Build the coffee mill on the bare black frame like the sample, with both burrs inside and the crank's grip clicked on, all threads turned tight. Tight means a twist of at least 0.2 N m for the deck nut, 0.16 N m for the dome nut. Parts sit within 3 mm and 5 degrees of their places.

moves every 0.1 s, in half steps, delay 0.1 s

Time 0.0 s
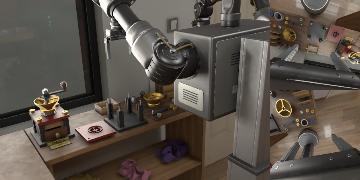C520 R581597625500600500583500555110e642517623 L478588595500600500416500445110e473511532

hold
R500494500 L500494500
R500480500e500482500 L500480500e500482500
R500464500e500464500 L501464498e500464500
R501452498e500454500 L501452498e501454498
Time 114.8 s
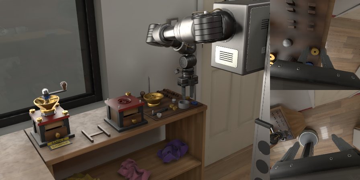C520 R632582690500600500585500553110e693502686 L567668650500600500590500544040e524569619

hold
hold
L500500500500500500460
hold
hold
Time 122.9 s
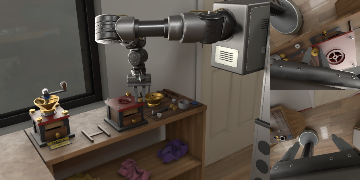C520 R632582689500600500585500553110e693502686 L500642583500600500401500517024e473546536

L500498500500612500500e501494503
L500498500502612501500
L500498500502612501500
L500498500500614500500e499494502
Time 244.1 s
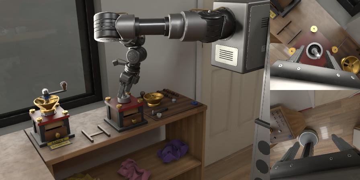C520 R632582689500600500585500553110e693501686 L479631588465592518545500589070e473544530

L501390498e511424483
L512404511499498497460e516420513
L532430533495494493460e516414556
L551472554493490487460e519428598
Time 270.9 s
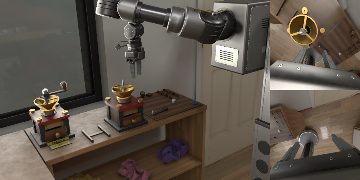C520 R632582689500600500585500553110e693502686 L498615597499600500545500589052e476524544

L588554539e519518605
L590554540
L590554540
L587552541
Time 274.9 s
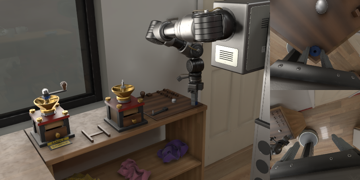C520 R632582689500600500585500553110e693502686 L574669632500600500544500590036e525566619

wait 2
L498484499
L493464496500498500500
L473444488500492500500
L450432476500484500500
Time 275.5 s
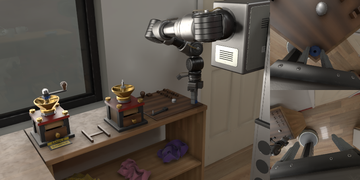C520 R632582690500600500585500553110e693502686 L573665632500600500544500590036e523563619

L427434466500476500500e428440460
L415444460498474499500e420444446
Re500500500 L413448459498472499500e418450437
L411446458498472499500e421452427
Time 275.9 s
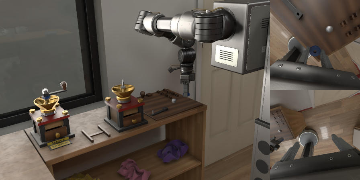C520 R632582689500600500585500553110e693502686 L559652625500600500530500596036e509552611

L413448459500472500500e425452420
L413448459500472500500e430452414
L413448459499472502500
L413448459499472502500
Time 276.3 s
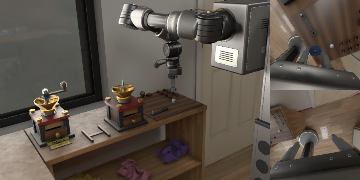C520 R632582689500600500585500553110e693502686 L540641617500600501509499600036e492541594

L413450459500472500500
L413448459498472499500
L413446459498472499500
L412448461499472502500e473466397
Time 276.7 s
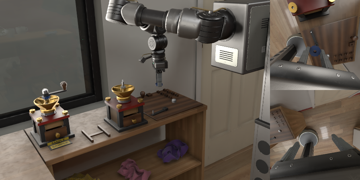C520 R632582689500600500585500553110e693502686 L522630608501600500488500599036e481533572

L410448460499472502500e481470399
L413448459499472502500e486476402
L413448459500472500500e491484405
L415450460500472500500e497486415
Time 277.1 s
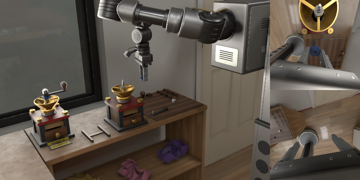C520 R632582689500600500585500553110e693502686 L503618599500600500467500595036e476527549

L420460463499474502500e503480434
L431472468499478502500e504486450
L457496482499486502500e501498473
L480514492
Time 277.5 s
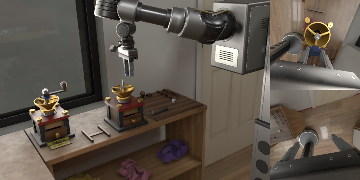C520 R632582689500600500585500553110e693502686 L486610591500600500450500587036e476524534

L494514499499498502500
hold
hold
hold
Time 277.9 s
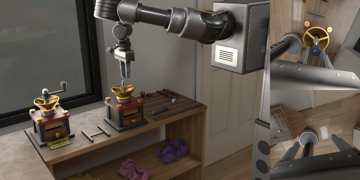C520 R632582690500600500585500553110e693502686 L484612590500600500447500585036e476525533

hold
hold
hold
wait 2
L492500494
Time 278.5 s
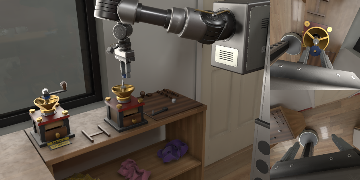C520 R632582689500600500585500553110e693502686 L484612590500600500448500585036e476525533

L483502489501500498500
L481504488
L483506489
L489504494
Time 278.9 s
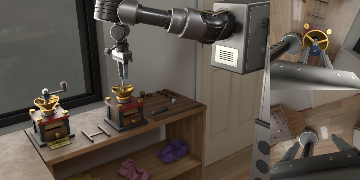C520 R632582689500600500585500553110e693502686 L481612588501600500448500585036e475526530

L496504498
L500510500
L500516500
L501516498
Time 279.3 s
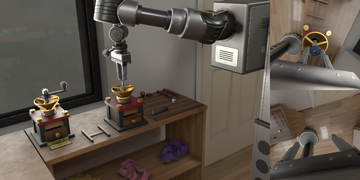C520 R632582689500600500585500553110e693502686 L480614588500600500448500585036e475528530

L501516498
L500514500
L500510500
hold
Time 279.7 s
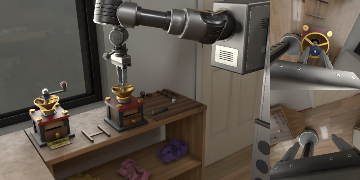C520 R632582689500600500585500553110e693502686 L480618588501600500448500585036e475529530

hold
L500500500
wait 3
L500502500501500498500
L498504499503500495500
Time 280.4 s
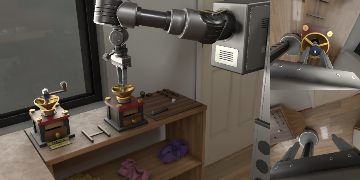C520 R632582689500600500585500553110e693502686 L480618588501600500448500585036e475530530

L498504499506500492500
L496506498506500492500
L499508497504500493500
L499508497503500495500
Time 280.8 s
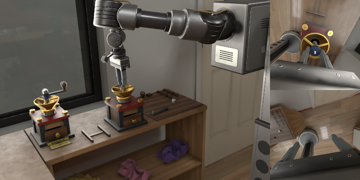C520 R632582689500600500585500553110e693502686 L479619588506600504448500585036e475531527

L500510500
L500510500
L502508501497500505500
L504504502495500509500
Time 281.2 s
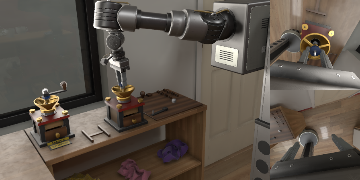C520 R632582689500600500585500553110e693502686 L479621587507600505447500585036e475533526

L504500502496500507500
hold
hold
hold
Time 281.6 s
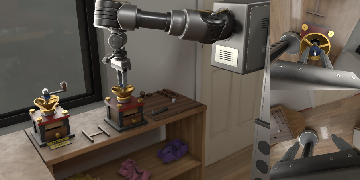C520 R632582690500600500585500553110e693502686 L480621588503600502448500585036e474532529

L500506500496500503500
L500510500495500506500
hold
hold
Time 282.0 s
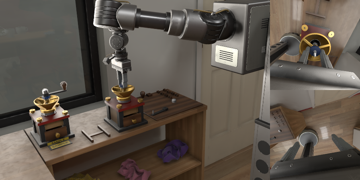C520 R632582689500600500585500553110e693502686 L480623588501600500448500585036e474532531

hold
hold
hold
hold
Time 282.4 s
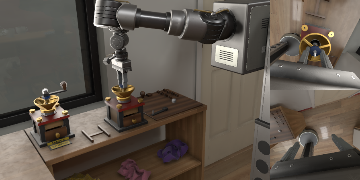C520 R632582689500600500585500553110e693502686 L480623588501600500448500585036e474532531

hold
hold
L500500500500500500511
hold
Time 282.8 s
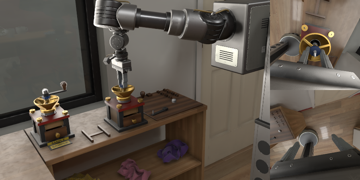C520 R632582689500600500585500553110e693502686 L480623588501600500448500585036e474532531

hold
hold
L500498500
L500484500
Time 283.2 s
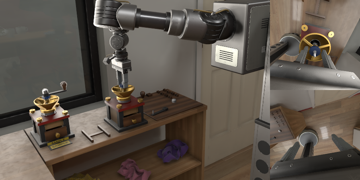C520 R632582689500600500585500553110e693502686 L480623588501600500448500585047e474532531

L501468503e504478500
L507448517
L512438538
L520466565
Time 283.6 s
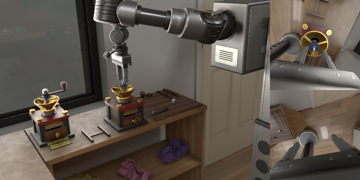C520 R632582689500600500585500553110e693502686 L480615590501600500448500585047e475528532

L527508586
L529536595500498500500
L527548591
L527554586e516518599
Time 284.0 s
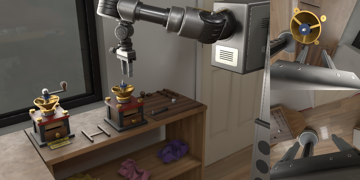C520 R632582690500600500585500553110e693502686 L486617608500600500447500585047e476525549

L526554584
L526554584
L527554586500498500500
L525556586
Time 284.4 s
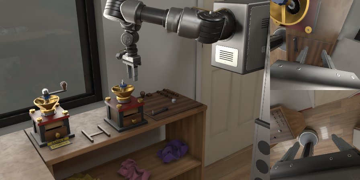C520 R632582689500600500585500553110e693502686 L491628626501600500446501584047e481530570

L524556587
L525554586
L528554585502498501500
L527554586
